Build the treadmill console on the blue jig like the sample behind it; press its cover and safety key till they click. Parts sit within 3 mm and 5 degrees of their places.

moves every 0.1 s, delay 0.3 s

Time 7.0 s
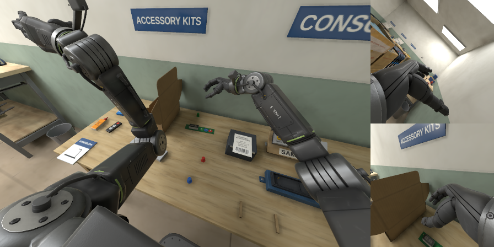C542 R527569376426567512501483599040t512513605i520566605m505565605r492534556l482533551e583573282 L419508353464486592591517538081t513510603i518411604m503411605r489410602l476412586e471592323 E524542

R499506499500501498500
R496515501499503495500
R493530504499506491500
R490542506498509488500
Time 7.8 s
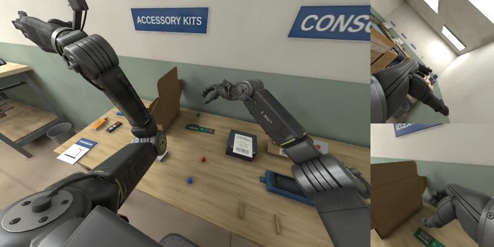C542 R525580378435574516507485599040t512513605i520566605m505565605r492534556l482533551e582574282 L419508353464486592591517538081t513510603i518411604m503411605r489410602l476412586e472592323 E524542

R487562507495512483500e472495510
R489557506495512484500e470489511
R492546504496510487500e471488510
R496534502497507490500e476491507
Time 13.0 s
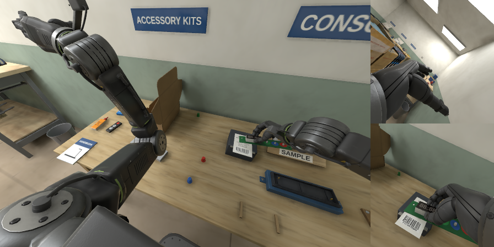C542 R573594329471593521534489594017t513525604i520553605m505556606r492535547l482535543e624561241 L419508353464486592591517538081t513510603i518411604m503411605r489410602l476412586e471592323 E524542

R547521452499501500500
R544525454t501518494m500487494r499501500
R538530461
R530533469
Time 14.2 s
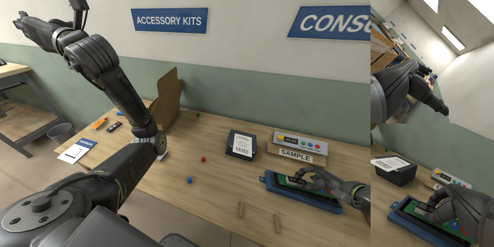C542 R604615299471594520535490593017t513525604i520553605m506556606r491536547l482535543e627562196 L419508353464486592591517538081t513510603i518411604m503411605r489410602l476412586e471592324 E524542

hold
hold
hold
R499500500
R498500501
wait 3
R499500500501501500500
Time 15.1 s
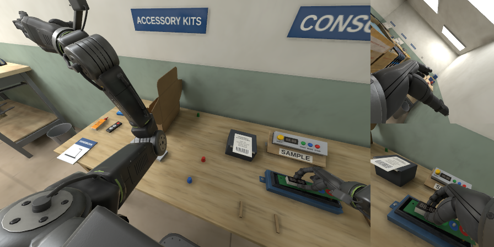C542 R604615299471594521535490593017t513525604i520553604m506556606r491536547l482535543e627563196 L419508353464486592591517538081t513510603i518411604m503411605r489410602l476412586e471592324 E524542

R499500499503501501500
R498501499506501502500
R498503499508500503500
R498504499509500503500
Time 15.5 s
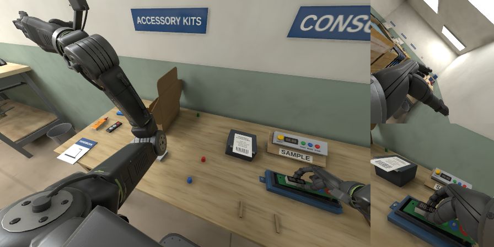C542 R603615299471593521536490593017t513525604i520553604m506556606r491536547l482535543e627563196 L419508353464486592591517538081t513510603i518411604m503411605r489410602l476412586e471592324 E524542

R499505499
R499505499
R499505499501500501500
R499506499
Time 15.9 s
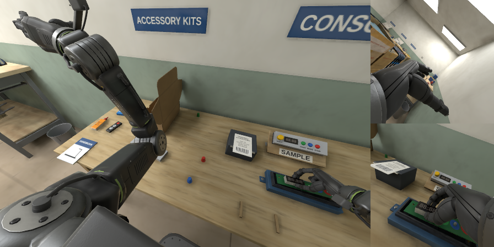C542 R603616299468590529536483592017t513525604i520553604m506556606r491536547l482535543e627563194 L419508353464486592591517538081t513510603i518411604m503411605r489410602l476412586e471592324 E524542

R499505499
R499504499
hold
hold
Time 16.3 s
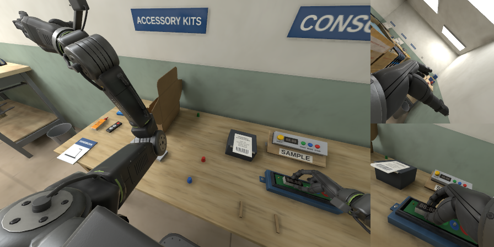C542 R603618299467589531537482591017t512525604i520553604m506556606r491536547l482535543e626563194 L419508353464486592591517538081t513510603i518411604m503411605r489410602l476412586e471592324 E524542

hold
R499499500500500500500
hold
hold
hold
Ri498495499m499486494
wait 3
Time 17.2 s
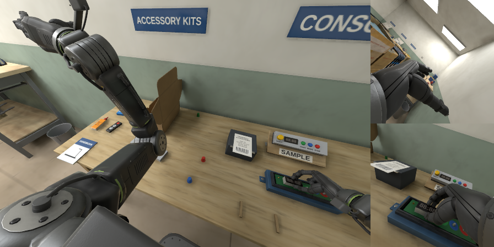C542 R603618299467589531537482591017t512525604i520553604m506556606r491536547l482535543e626563194 L419508353464486592591517538081t513510603i518411604m503411605r489410602l476412586e471592324 E524542

Rt502513496i500496499m500490495
Rt500504499i500499500m500497499
Rt500499500i500501500m500501500
Rt500499500i500502500m500501500
Rt500499500i500503500m500502500
Rt500498500i500504501m500502500
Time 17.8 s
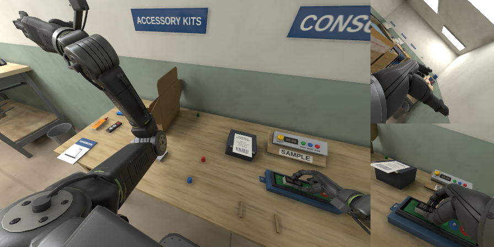C542 R603618299467589531537482591018t512524604i520553605m505556606r491536547l482535543e626563194 L419508353464486592591517538081t513510603i518411604m503411605r489410602l476412586e471592324 E524542

Rt500495500i500507501m500504500r500500501l500500501
Ri500508500m500503499r500498503l500498502
Ri500504500r500498506l501498505
Rt501499500r500500504l500499503
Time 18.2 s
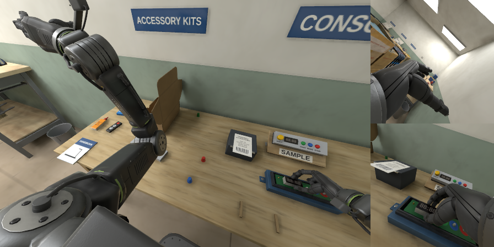C542 R603618299467589531537482591023t512521604i520556605m505559606r491536547l482535543e626563194 L419508353464486592591517538081t513510603i518411604m503411605r489410602l476412586e471592324 E524542

Rr500500502l500500501
Rr500500502l500500501
hold
hold
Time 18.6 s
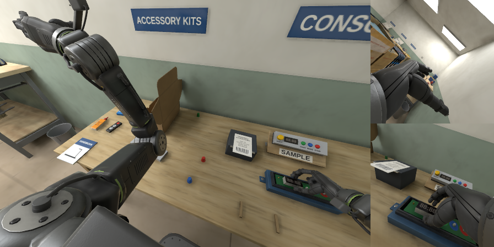C542 R603618299467589531537482591031t513518604i520561605m505562605r491534553l481533547e626563194 L419508353464486592591517538081t513510603i518411604m503411605r489410602l476412586e471592324 E524542

Rr500500501l501500501
R499500499r500500501l501500501
R499499500l500500501
R499492500l500500501
R499483503r500499501
R501471509
R502463516
R503459524t500505500i500498500m500498500r500500499
R503460528t500500501i500501500m501500500r501500500
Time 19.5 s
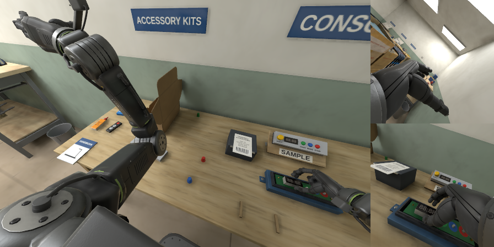C542 R603616300467589531537482591031t513518604i520561605m505562605r491534555l482533549e626563194 L419508353464486592591517538081t513510603i518411604m503411605r489410602l476412586e471592324 E524542

R503467526t500499500i501500500m500499500r501500500
R502476520i501500500r500500501
R501486511i500499500r499500500
hold
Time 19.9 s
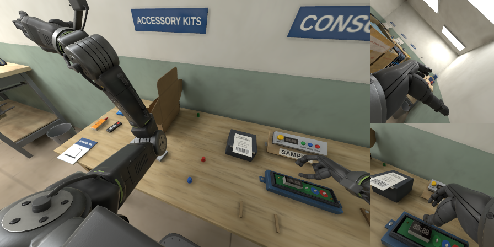C542 R604604307467589531537482591028t513520605i520560605m505561605r492534555l482533550e628562199 L419508353464486592591517538081t513510603i518411604m503411605r489410602l476412586e471592324 E524542

hold
hold
R499499500
hold
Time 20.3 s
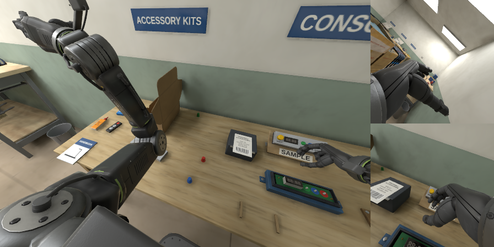C542 R605598312467589531537482591030t513518604i520560605m505560605r491534556l482533550e628562203 L419508353464486592591517538081t513510603i518411604m503411605r489410602l476412586e471592324 E524542

B500504504
B501515514
B502530527
B503544540
B503553548
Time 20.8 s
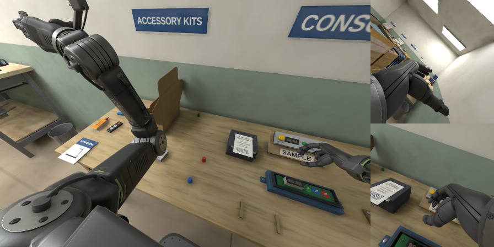C542 R605598312467589531537482591030t513518604i520560605m505560605r491534555l482533550e628562203 L419507353464485592591517538081t513510603i518411604m503411605r489410602l476412586e471592324 E524542

B502558552
B502557552
B502552549
B502544541
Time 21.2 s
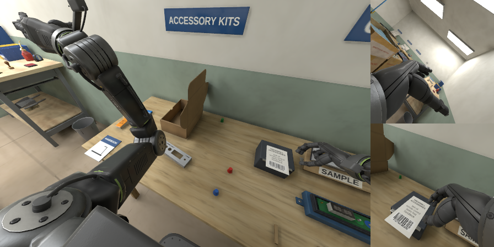C542 R604598312467589531537482591030t513518604i520560605m505560605r491534555l482533550e631562199 L418508354464486592591517538081t513510603i518411604m503411605r489410602l476412586e476592322 E524542

B501532529
B501517516
hold
hold
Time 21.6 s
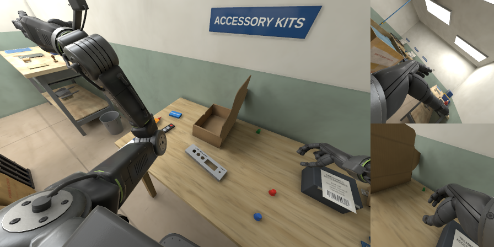C542 R605598312467589531537482591030t513518604i520560605m505560605r491534555l482533550e631562200 L419508353464486592591517538081t513510603i518411604m503411605r489410602l476412586e475592322 E524542

hold
hold
hold
hold
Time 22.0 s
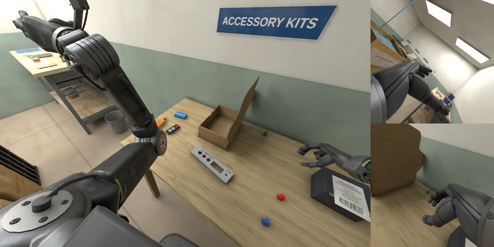C542 R605598312467589531537482591030t513518604i520560605m505560605r491534555l482533550e628562203 L419507353464485592591517538081t513510603i518411604m503411605r489410602l476412586e471592324 E524542

hold
hold
hold
hold
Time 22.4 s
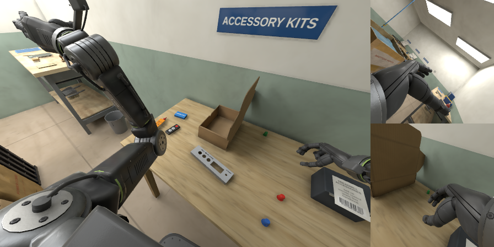C542 R605598312467589531537482591030t513518604i520560605m505560605r491534555l482533550e629562203 L419508353464486592591517538081t513510603i518411604m503411605r489410602l476412586e472592324 E524542

hold
R500502506
R502505514500500499500
R505510528500500497500
R508514540500500495500
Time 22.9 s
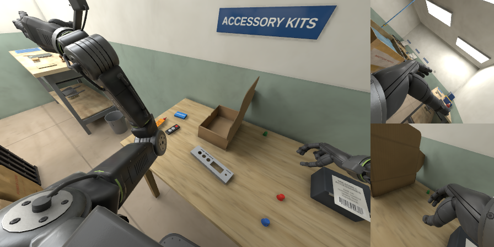C542 R605598312467589531537482591030t513518604i520560605m505560605r491534555l482533550e628562203 L419508353464486592591517538081t513510603i518411604m503411605r489410602l476412586e471592324 E524542

R509517550501501491500
R510520555501501488500
R510522558501501486500
R509523559501501484500
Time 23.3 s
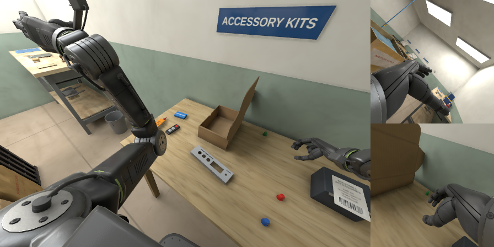C542 R607602322470590531536481591030t513518604i520560605m505560605r491534555l482533550e629564211 L419508353464486592591517538081t513510603i518411604m503411605r489410602l476412586e471592324 E524542

R509523560502502484500
R508523560502502483500
R508522558502502484500
R507520554501501485500
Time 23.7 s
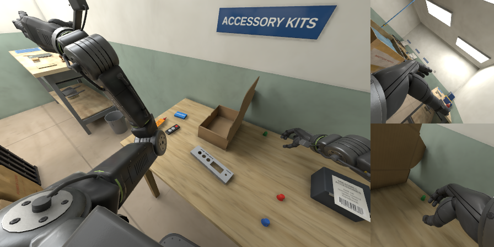C542 R611609341484594531533475591030t513518604i520560605m505560605r491534555l482533550e627569229 L419508353464486592591517538081t513510603i518411604m503411605r489410602l476412586e471592324 E524542

R505515543501501488500
R504510532501501491500
R502505518
R501502509
